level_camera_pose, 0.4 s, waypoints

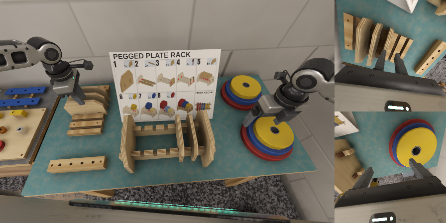R 324 435 250, 0 100 0, 100 0 8, 100. L -338 451 364, 1 100 -1, 20 -1 -98, 25. Base. Head 4 56. Camera 593, 0 83 56, 100 0 0
R581609313500600500600500508100 L416613341501600499520499402025 B500500500 E500500

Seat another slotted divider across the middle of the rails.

L409617343500600500509500400025 E500499
